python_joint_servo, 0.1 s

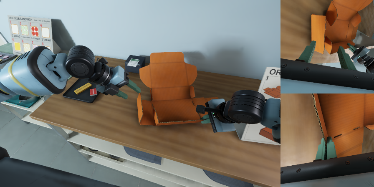R joints 109 51 -98 118 64 -68 -34, 502 -199 47, 36 11 -93, 89 26 37, 3. L joints 99 53 -72 119 84 -60 76, 491 120 159, 30 -56 -77, 8 -79 61, 58. Torso joints 438. Base. Camera 175 17 492, 69 14 -71, 20 -98 0
right.servo_j([1.899, 0.888, -1.717, 2.058, 1.114, -1.183, -0.589])
right.gripper.move(0.003)
left.servo_j([1.726, 0.920, -1.255, 2.085, 1.459, -1.053, 1.331])
left.gripper.move(0.058)
torso.move(0.438)
base.move(0.000, 0.000, 0.000)

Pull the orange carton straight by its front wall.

right.servo_j([1.899, 0.887, -1.717, 2.057, 1.115, -1.183, -0.589])
right.gripper.move(0.000)
base.move(0.000, 0.000, -0.001)
